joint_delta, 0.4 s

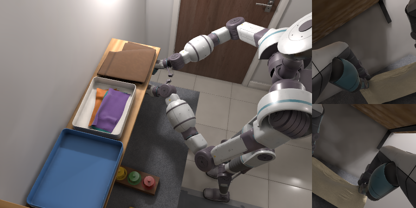R joints 45 56 -65 103 -6 -41 84, 727 -289 136, 45 6 -89, 89 -2 45, 0, tips 21 44 153, 30 59 154, 8 57 153. L joints 33 8 -47 93 -22 -59 56, 733 -112 140, 45 -8 -89, -89 2 -46, 0, tips 19 -47 154, 30 -62 155, 6 -64 154. Torso joints 569. Base. Camera 420 898 1522, 10 -57 -82, -97 -23 4

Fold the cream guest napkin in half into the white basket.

R487529497557488476517501t504529488i499482491m500493496 L471512500563490463491500t506465485i498522490m501508496 B500500500
